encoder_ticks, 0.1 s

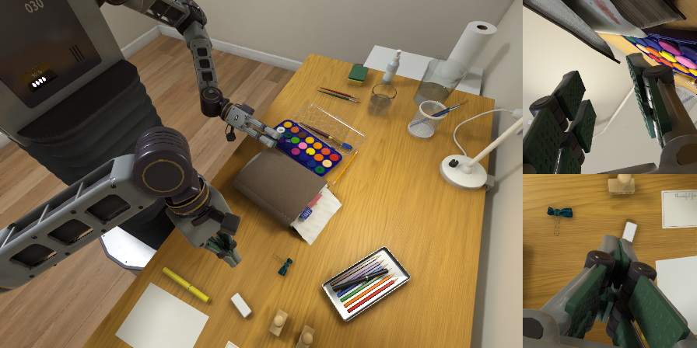R joints 61 32 -57 97 -132 100 69, 653 -142 202, 33 -8 -94, -33 -94 -3, 0. L joints -9 54 -34 124 -45 -44 -40, 540 247 85, 97 -4 -22, -14 64 -75, 42. Torso joints 323. Camera 806 -238 690, -31 48 -82, 87 49 -5
2745,2408,1396,3148,543,3181,2835,0,1949,2665,1658,3460,1531,1544,1596,42,323

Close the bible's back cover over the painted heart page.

2745,2408,1396,3147,543,3181,2834,0,1935,2678,1668,3464,1523,1546,1612,42,323
